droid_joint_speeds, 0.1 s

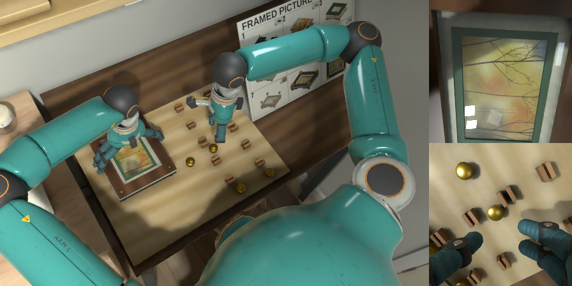R joints 109 64 -74 119 97 -87 109, 426 -124 909, 0 0 -100, 87 -48 0, 34, tips 0 -26 146, 12 25 147, -12 26 147. L joints 116 51 -93 99 -83 74 -20, 508 87 846, 2 1 -100, -1 -100 -1, 126, tips 0 90 136, 12 -88 138, -12 -88 138. Torso joints 406. Base. Camera 63 218 1728, 36 -34 -87, -54 -83 10

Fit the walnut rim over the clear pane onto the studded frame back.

[0.00, 0.00, 0.00, 0.00, 0.00, 0.00, 0.00, 0.73, 0.000, 0.000, 0.000, 0.000, 0.000, 0.000, 0.000, 0.000, 0.000, 0.09, 0.05, 0.06, 0.01, 0.09, 0.10, -0.03, 0.00, 0.000, 0.016, -0.010, 0.000, -0.019, -0.009, 0.000, -0.020, -0.010, 0.000, 0.000, 0.000, 0.00]
